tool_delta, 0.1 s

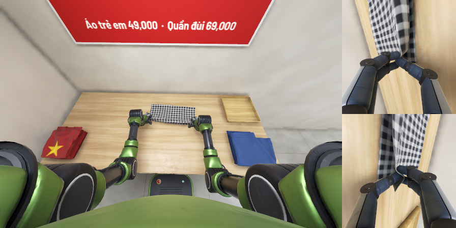R 191 863 479, -18 69 70, -17 -73 67, 0, tips 0 -3 141, 12 4 144, -12 4 143. L -190 866 517, 31 70 65, -30 72 -63, 0, tips 0 3 141, 12 -6 144, -12 -6 144. Base. Head 0 57. Camera 1719, 0 84 54, 100 0 0

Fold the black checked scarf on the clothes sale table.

R500493512503500500501t500520488i500482490m500483491 L500507512498500500500t500480487i500518490m500517491 B500500500
